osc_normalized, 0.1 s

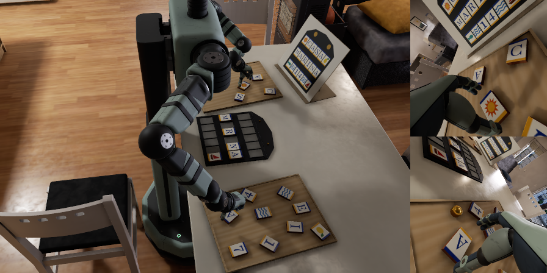R 115 -414 57, 0 0 -100, 81 59 0, 75, tips 13 -5 105, 20 83 105, 5 83 105, -8 34 56. L 312 301 44, -2 0 -100, -73 -69 1, 67, tips 13 1 104, 20 -79 105, 5 -79 105, -8 -34 55. Base. Camera -74 -1090 1170, 9 68 -73, 99 -13 0

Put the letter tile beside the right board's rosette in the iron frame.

[-0.002, -0.001, -0.015, 0.000, 0.000, 0.000, -0.86, 0.000, 0.000, 0.000, 0.000, 0.000, 0.000, 0.000, 0.000, 0.000, 0.000, 0.000, 0.000, 0.000, 0.000, 0.000, 0.000, 0.000, 0.000, -0.66, 0.000, 0.000, 0.000, 0.000, 0.000, 0.000, 0.000, 0.000, 0.000, 0.000, 0.000, 0.000, 0.000, 0.000, 0.000]
